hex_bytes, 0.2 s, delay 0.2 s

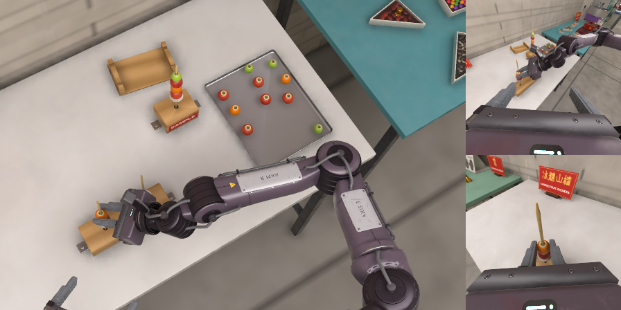R -161 1426 429, -79 58 21, 25 -1 97, 24. L -128 1231 215, 35 54 76, 93 -8 -36, 110. Base. Camera 2405, 8 92 38, 100 -9 0

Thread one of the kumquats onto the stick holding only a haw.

8008008008008008009D6800800800800800800000800800800
